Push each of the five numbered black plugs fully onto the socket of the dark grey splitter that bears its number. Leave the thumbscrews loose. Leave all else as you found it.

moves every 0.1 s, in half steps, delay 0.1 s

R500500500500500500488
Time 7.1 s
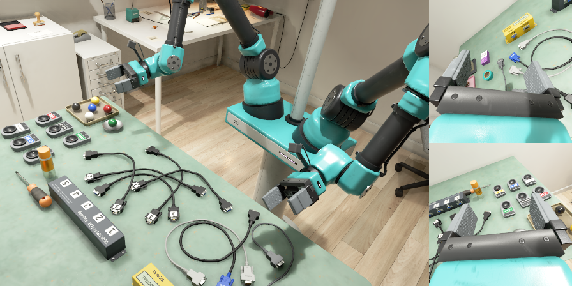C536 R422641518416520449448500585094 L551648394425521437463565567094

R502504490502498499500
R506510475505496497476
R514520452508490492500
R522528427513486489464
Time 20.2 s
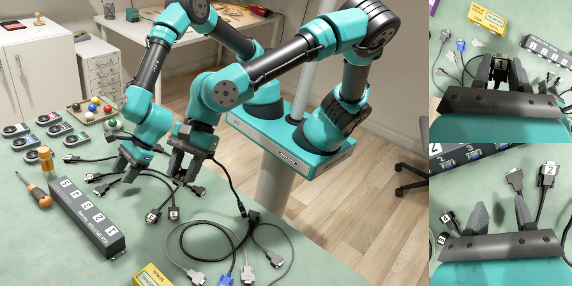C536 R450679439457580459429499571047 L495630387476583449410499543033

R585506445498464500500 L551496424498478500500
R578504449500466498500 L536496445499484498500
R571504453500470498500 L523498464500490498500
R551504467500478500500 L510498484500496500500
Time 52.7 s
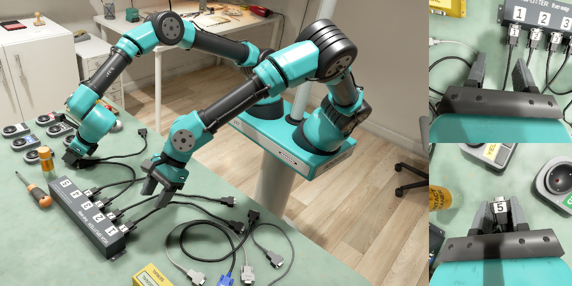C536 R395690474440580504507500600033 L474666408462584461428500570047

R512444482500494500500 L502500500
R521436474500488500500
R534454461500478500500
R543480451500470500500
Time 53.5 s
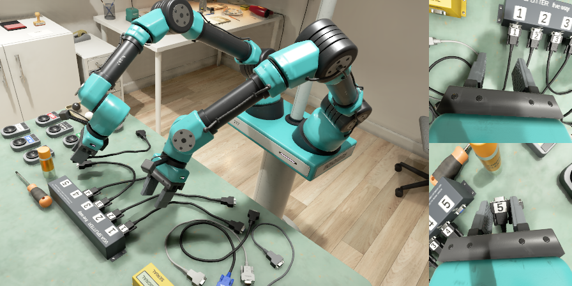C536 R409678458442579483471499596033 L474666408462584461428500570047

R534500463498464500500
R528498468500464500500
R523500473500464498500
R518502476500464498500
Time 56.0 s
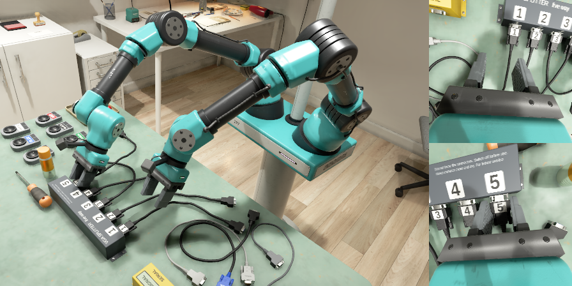C536 R414686440461581457426501568033 L474666408462584461428500570047

R493500494
R497500497
R500500500
R502500500
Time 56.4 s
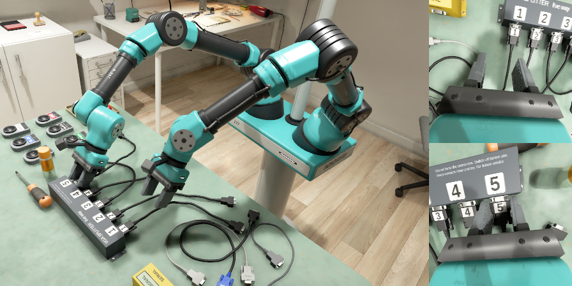C536 R414686440460581456426501568033 L474666408462584461428500570047

hold
hold
R502500500500498500514
hold
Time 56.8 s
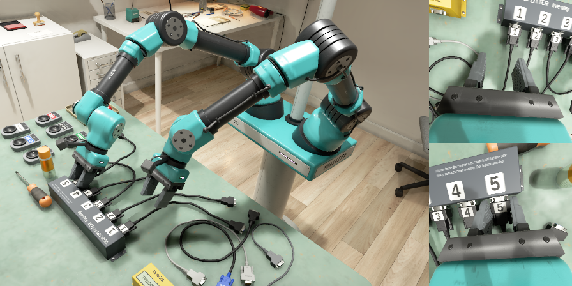C536 R414686440460580456426501568035 L474666408462584461428500570047

R501500502
hold
R501496502
R505482505
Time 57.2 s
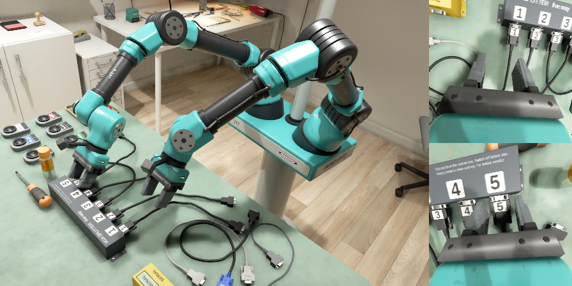C536 R414686440460580455426501567047 L474666408462584461428500570047

R512462509
R527440515500498498500
R545430519500496498508
R560434517500492500500
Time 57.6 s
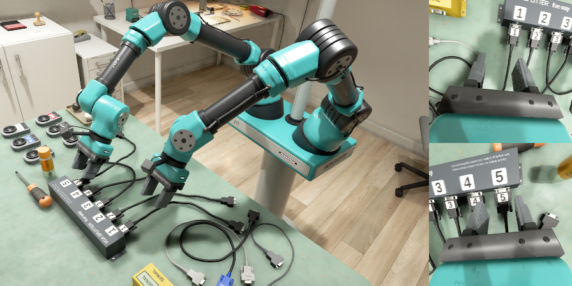C536 R420674444461580455425501566047 L474666408462584461428500570047

R565446512502490500516
R551464510502492499500
R535478507500494498500
R514492503
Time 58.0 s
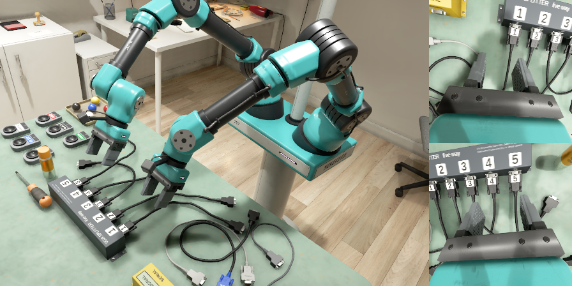C536 R431666446464581453421501562063 L474666408462584461428500570047

hold
hold
hold
hold
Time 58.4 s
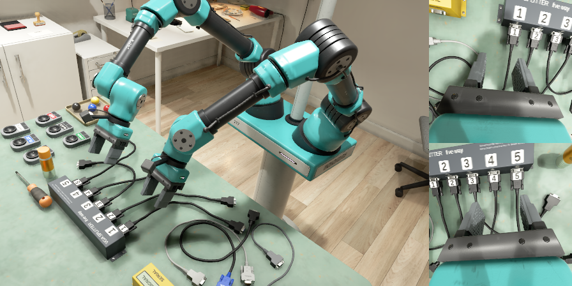C536 R431665446464581453421501561063 L474666408462584461428500570047

hold
hold
hold
hold
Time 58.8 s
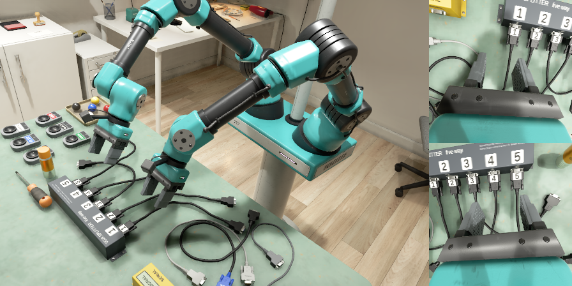C536 R431665446464581453421501561063 L474666408462584461428500570047

done
